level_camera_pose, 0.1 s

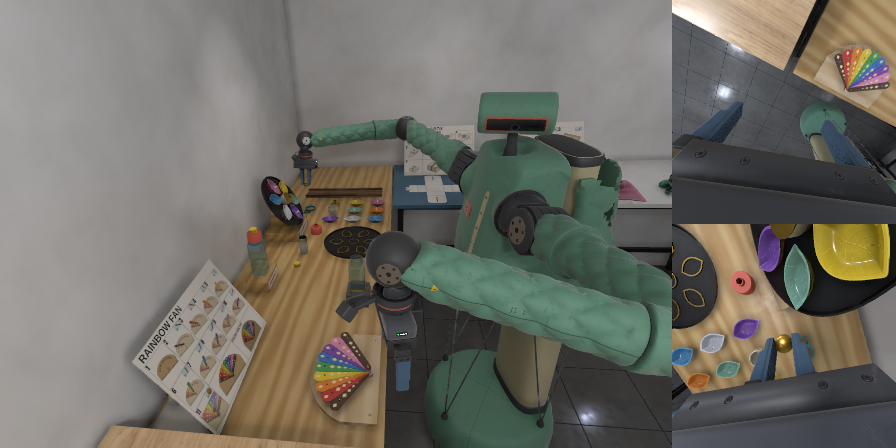R -202 735 1813, -8 98 -21, -95 -1 31, 22. L 66 551 509, 0 100 0, -9 0 100, 110. Base. Camera 934, -3 47 88, 100 7 0
R449684703492598479405499531022 L517638377500600500491500600110 B500500500

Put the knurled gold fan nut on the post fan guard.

R454683686501597478400500496012 L516638377500600500491500600110
